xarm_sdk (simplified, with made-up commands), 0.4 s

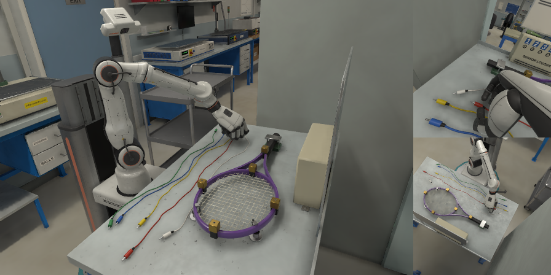R 395 394 13, -7 31 -95, 100 1 -7, 9, tips 24 45 155, 25 89 157, 9 62 105, -14 57 94, -30 55 84. Base. Camera 870 -755 619, -43 79 -44, 89 46 -5
arm.set_servo_cartesian([395.1, 393.8, 13.2, -175.6, -17.8, 89.5])
arm.set_gripper_position(56)
arm.move_thumb(24.4, 45.0, 154.6)
arm.move_index(25.0, 88.6, 156.5)
arm.move_middle(8.9, 61.8, 105.3)
arm.move_ring(-14.0, 57.5, 93.8)
arm.move_little(-30.2, 55.3, 84.2)
base.move(0.0, 0.0, 0.0)

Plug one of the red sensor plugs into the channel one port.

arm.set_servo_cartesian([394.9, 394.2, 4.1, -175.7, -18.0, 89.4])
arm.set_gripper_position(54)
arm.move_thumb(24.7, 45.5, 155.2)
arm.move_index(24.9, 88.0, 156.4)
arm.move_middle(8.7, 61.5, 104.7)
arm.move_ring(-14.1, 57.4, 93.2)
arm.move_little(-29.9, 55.2, 84.2)
base.move(-0.2, -0.1, 0.0)
